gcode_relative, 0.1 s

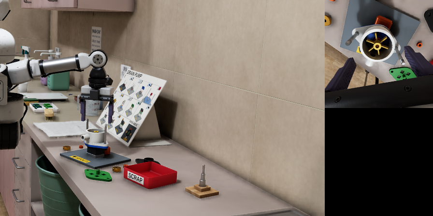R 633 208 1068, 1 0 -100, 77 -64 1, 91. Base. Camera -60 -1390 1434, 51 84 -18, 86 -51 6

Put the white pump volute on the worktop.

G91 G1 X0.5 Y1.0 Z-6.7
